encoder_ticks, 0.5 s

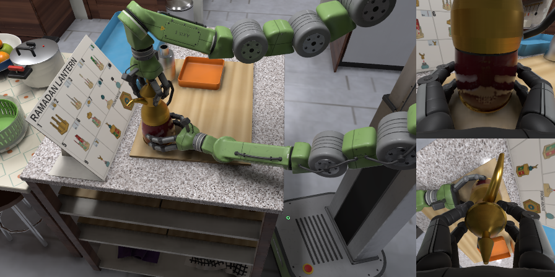R joints 3 58 18 38 118 150 156, 692 -228 201, 0 0 -100, 75 -66 0, 39, tips 19 -28 147, 18 27 147, -18 28 147, -18 -28 147. L joints -32 21 19 38 122 -12 -28, 681 -221 53, 75 -65 -14, -65 -76 0, 100, tips 19 58 148, 18 -58 147, -18 -59 147, -18 59 147. Torso joints 732. Base. Camera 652 572 879, -11 -65 -75, -98 19 -2
2080,2709,2253,2478,3388,3760,3828,39,19,-28,147,18,27,147,-18,28,147,-18,-28,147,1685,2284,2260,2477,3441,1915,1726,100,19,58,148,18,-58,147,-18,-59,147,-18,59,147,732,0,0,2048

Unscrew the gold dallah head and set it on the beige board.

2080,2709,2253,2478,3388,3760,3828,19,18,4,132,18,-16,124,-18,-15,123,-18,15,124,1685,2282,2266,2472,3437,1915,1730,85,18,25,146,19,-5,139,-18,-5,139,-17,1,138,732,0,0,2048
